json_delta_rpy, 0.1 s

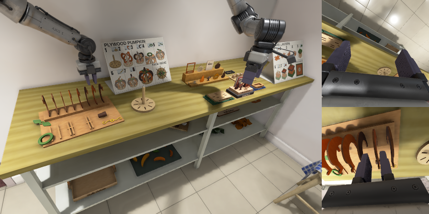R -149 -267 149, 0 0 -100, 17 99 0, 20. L 413 164 280, 5 -4 -100, 12 -99 4, 94. Base. Camera 612 -541 555, -57 58 -59, 67 74 7

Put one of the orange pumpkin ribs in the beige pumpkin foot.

{"right": {"position": {"x": -0.1, "y": 1.1, "z": -8.1}}}
